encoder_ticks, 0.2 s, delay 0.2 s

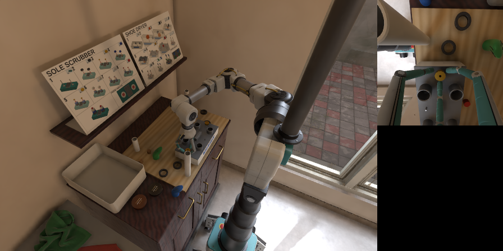R joints 74 45 -86 116 -105 91 -78, 393 -118 93, 2 -4 -100, 86 -51 3, 37, tips 0 -25 199, 21 13 199, -21 12 199. Torso joints 495. Base. Camera 44 551 1019, 33 -64 -69, -89 -46 0
2886,2557,1073,3372,848,3079,1163,37,0,-25,199,21,13,199,-21,12,199,495,0,0,2048

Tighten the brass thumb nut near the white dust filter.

2922,2556,1030,3367,865,3053,544,37,0,-25,199,21,13,199,-21,12,200,495,0,0,2048
